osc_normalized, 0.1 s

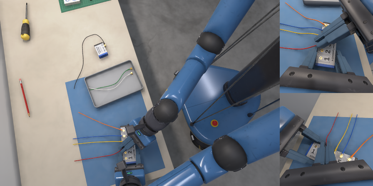R 639 163 41, 74 26 -62, 33 -94 0, 5. L 628 193 22, -13 -69 -71, -98 19 0, 50. Camera 588 222 840, -8 -29 -96, -96 29 -1

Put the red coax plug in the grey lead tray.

[0.000, 0.000, 0.032, 0.000, 0.000, 0.000, 1.00, 0.000, 0.000, 0.000, 0.000, 0.000, 0.000, 0.15]
